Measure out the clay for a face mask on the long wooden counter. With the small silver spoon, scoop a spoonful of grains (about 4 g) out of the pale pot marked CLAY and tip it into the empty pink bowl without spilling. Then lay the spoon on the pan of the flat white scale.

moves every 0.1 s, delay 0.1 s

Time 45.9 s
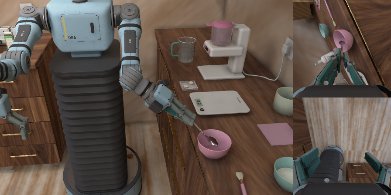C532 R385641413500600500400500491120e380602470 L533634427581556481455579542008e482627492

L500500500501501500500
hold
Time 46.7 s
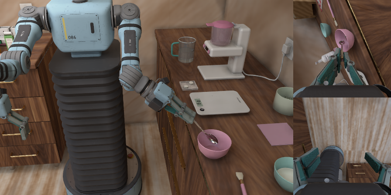C532 R385641413500600500400500491120e380602470 L533631428582554480451583528008e481628492

L505489515467478501500
L510495523466477499500
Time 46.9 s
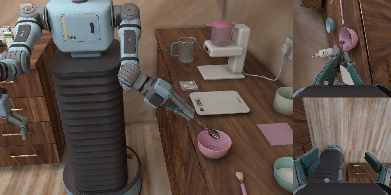C532 R385641413500600500400500491120e380602470 L533628430584551480448586500008e481630494

L514501529467476498500
L517504534466475497500
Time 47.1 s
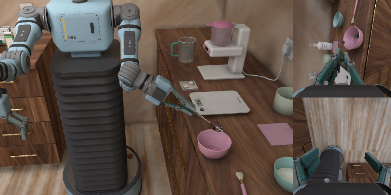C532 R385641413500600500400500491120e380602470 L535627434586547481450583476008e481632495

L519506537467475496500
L520508539469476496500
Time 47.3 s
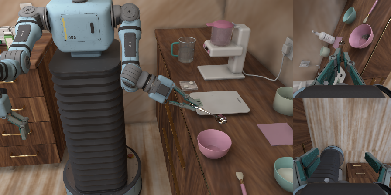C532 R385641413500600500400500491120e380602470 L538628441590541485458574447008e482636500

L521510541472477497500
L523512542477481497500
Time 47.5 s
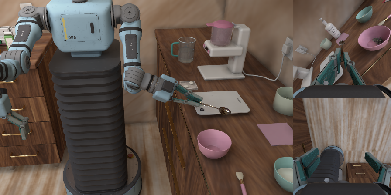C532 R385641413500600500400500491120e380602470 L544630452593535494474554420008e486642507

L526515544480484497500
L527517545483486498500
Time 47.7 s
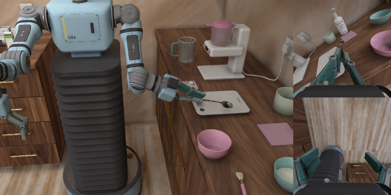C532 R385641413500600500400500491120e380602470 L547632458594533498483543411008e489644511

L527517545485487499500
L524517540487489499500
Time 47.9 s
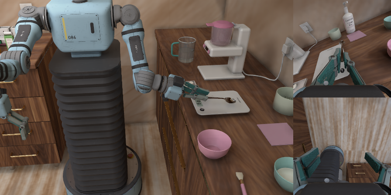C532 R385641413500600500400500491120e380602470 L555637471595532504495527404008e500648523

L519517532490491499500
L512517522494494500500
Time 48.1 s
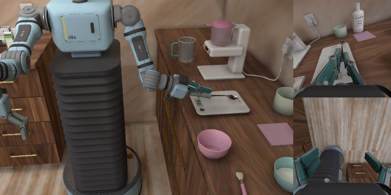C532 R385641413500600500400500491120e380602470 L560641479595532508502518402008e506649530

L506516512497497500500
L503515505499498500500
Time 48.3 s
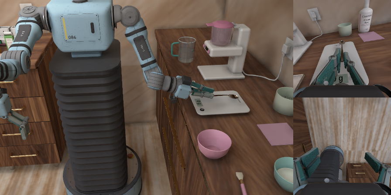C532 R385640413500600500400500491120e380602470 L562644482594532509505514401008e507649532

L501512502
L500508501
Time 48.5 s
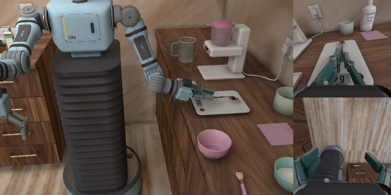C532 R385641413500600500400500491120e380602470 L563647483594532511507513401008e507649534

L500505500
L500503500
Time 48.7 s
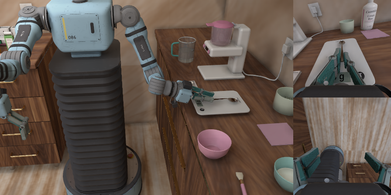C532 R385641413500600500400500491120e380602470 L563649484594532511507513401008e507649534

L499501500
hold
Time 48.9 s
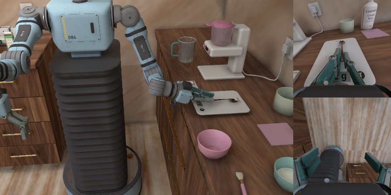C532 R385641413500600500400500491120e380602470 L563650483594532511507513401008e506650535

hold
L500500500500500500518
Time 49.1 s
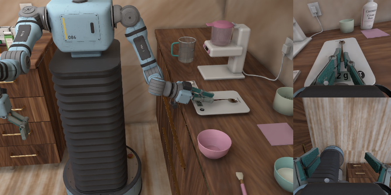C532 R385641413500600500400500491120e380602470 L563650483594532511507513401008e506650535

hold
hold
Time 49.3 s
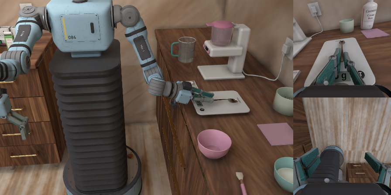C532 R385641413500600500400500491120e380602470 L563650483594532511507513401018e506650535

hold
L500499500500500501514
